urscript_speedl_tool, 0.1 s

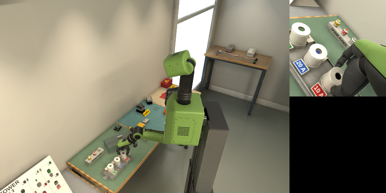R -133 1161 1086, 0 100 0, -99 0 16, 20, tips 10 21 124, 20 69 125, 6 44 69, -10 42 61. Base. Camera 1219, 1 53 85, 100 -2 0

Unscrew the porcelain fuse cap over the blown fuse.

speedl(in_tool([0.000, 0.000, 0.000, 0.00, 0.00, 0.00]), a=5)
rq_move(248)
set_thumb([-0.011, 0.013, 0.004])
set_index([0.018, -0.016, 0.003])
set_middle([0.000, 0.000, 0.000])
set_ring([0.000, 0.000, 0.000])
set_base([0.000, 0.000, 0.00])
